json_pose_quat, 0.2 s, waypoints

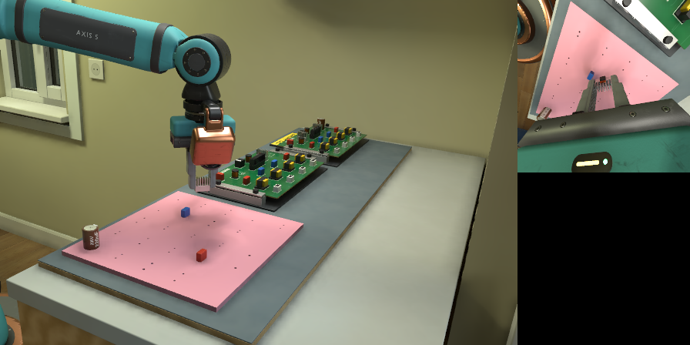R 618 98 88, 0 0 -100, 80 60 0, 27. Camera 975 -674 409, -29 90 -33, 95 32 5
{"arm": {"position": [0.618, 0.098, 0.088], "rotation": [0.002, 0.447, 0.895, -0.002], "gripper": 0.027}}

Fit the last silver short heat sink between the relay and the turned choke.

{"arm": {"position": [0.615, 0.172, 0.088], "rotation": [-0.002, 0.567, 0.824, 0.000], "gripper": 0.000}}
